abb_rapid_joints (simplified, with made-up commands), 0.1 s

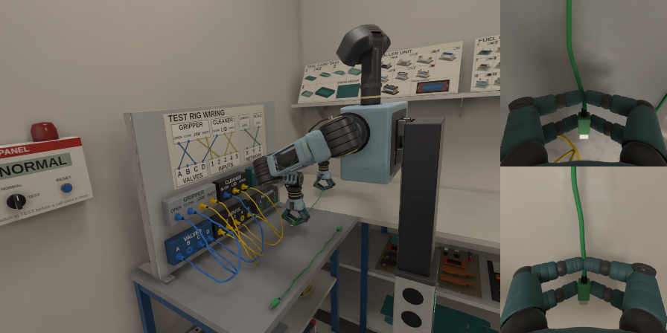R joints 46 64 -69 56 86 -63 -16, 446 -550 38, 0 0 -100, 100 9 0, 0, tips 19 -5 106, 19 6 106, -19 13 107, -19 -12 107. L joints 66 3 -105 80 68 -71 91, 376 -57 40, 0 0 -100, -99 -12 0, 0, tips 19 7 108, 19 -8 107, -19 -12 107, -19 13 107. Torso joints 862. Base. Camera -185 959 602, 60 -76 -23, -79 -60 -8
T_ROB_R: MoveAbsJ [46.1,63.8,-69.4,55.6,85.6,-63.4,-16.0], v10, fine, tool0;
T_ROB_R: g_MoveTo 0.0;
T_ROB_R: Set_thumb [18.7,-5.4,106.3];
T_ROB_R: Set_index [18.6,5.8,106.5];
T_ROB_R: Set_middle [-18.6,12.8,107.3];
T_ROB_R: Set_ring [-18.6,-12.4,107.2];
T_ROB_L: MoveAbsJ [65.9,3.3,-105.2,80.5,67.5,-70.9,90.8], v10, fine, tool0;
T_ROB_L: g_MoveTo 0.0;
T_ROB_L: Set_thumb [18.6,7.0,107.7];
T_ROB_L: Set_index [18.6,-7.8,107.2];
T_ROB_L: Set_middle [-18.6,-12.0,107.4];
T_ROB_L: Set_ring [-18.6,13.3,107.3];
Set_torso [861.9];
Set_base [0.0,0.0,0.0];

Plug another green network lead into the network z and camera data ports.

T_ROB_R: MoveAbsJ [46.1,65.6,-69.5,59.5,85.2,-63.9,-14.1], v200, fine, tool0;
T_ROB_R: Set_thumb [18.7,5.2,97.4];
T_ROB_R: Set_index [18.6,-10.5,90.7];
T_ROB_R: Set_middle [-18.6,-6.9,89.7];
T_ROB_R: Set_ring [-18.6,6.1,90.0];
T_ROB_L: MoveAbsJ [67.0,3.9,-104.5,82.4,68.2,-72.1,90.5], v80, fine, tool0;
T_ROB_L: g_MoveTo 0.5;
T_ROB_L: Set_thumb [18.6,-6.2,96.0];
T_ROB_L: Set_index [18.6,10.6,90.4];
T_ROB_L: Set_middle [-18.6,6.8,91.3];
T_ROB_L: Set_ring [-18.6,-5.7,90.3];
Set_base [0.1,0.0,0.0];
